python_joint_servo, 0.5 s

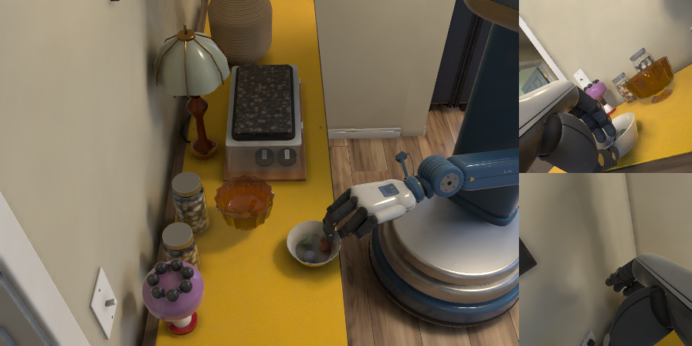R joints -11 142 6 143 -104 89 26, 526 -527 1386, 65 -39 -66, -51 -86 0, 136, tips 21 -15 175, 30 148 177, 6 149 178, -18 150 173, -40 147 146. L joints 5 9 -30 97 -11 -23 21, 740 -26 902, 57 -24 -78, -72 30 -62, 16, tips 22 -49 175, 33 -86 177, 9 -87 177, -14 -57 93, -30 -56 84. Torso joints 563. Camera 1401 446 1972, -45 -51 -73, -72 69 -4
right.servo_j([-0.190, 2.478, 0.108, 2.489, -1.815, 1.556, 0.448])
right.gripper.move(0.136)
right.move_thumb(0.021, -0.015, 0.175)
right.move_index(0.030, 0.148, 0.177)
right.move_middle(0.006, 0.149, 0.178)
right.move_ring(-0.018, 0.150, 0.173)
right.move_little(-0.040, 0.147, 0.146)
left.servo_j([0.083, 0.153, -0.522, 1.698, -0.186, -0.394, 0.375])
left.gripper.move(0.016)
left.move_thumb(0.022, -0.049, 0.175)
left.move_index(0.033, -0.086, 0.177)
left.move_middle(0.009, -0.087, 0.177)
left.move_ring(-0.014, -0.057, 0.093)
left.move_little(-0.030, -0.056, 0.084)
torso.move(0.563)

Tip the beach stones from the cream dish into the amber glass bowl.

left.servo_j([0.085, 0.140, -0.516, 1.669, -0.196, -0.372, 0.374])
left.move_thumb(0.021, -0.049, 0.177)
left.move_index(0.034, -0.085, 0.178)
left.move_middle(0.009, -0.085, 0.178)
left.move_ring(-0.014, -0.057, 0.094)
left.move_little(-0.030, -0.056, 0.085)
